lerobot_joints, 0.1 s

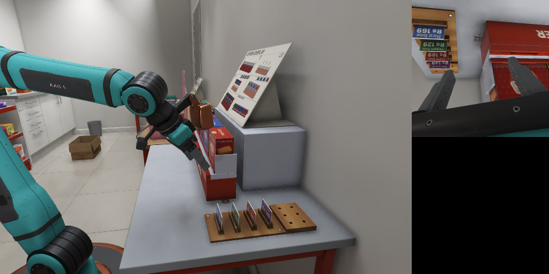R joints 4 -26 126 22 53 -46, 491 37 154, 48 27 -84, -54 84 -4, 79. Camera 563 -544 399, -8 95 -29, 100 7 -2
{"j1.pos": 4.0, "j2.pos": -26.3, "j3.pos": 126.4, "j4.pos": 21.9, "j5.pos": 53.4, "j6.pos": -46.2, "grip.pos": 72}

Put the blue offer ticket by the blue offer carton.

{"j1.pos": 10.1, "j2.pos": -25.8, "j3.pos": 131.8, "j4.pos": 24.9, "j5.pos": 42.1, "j6.pos": -44.3, "grip.pos": 72}
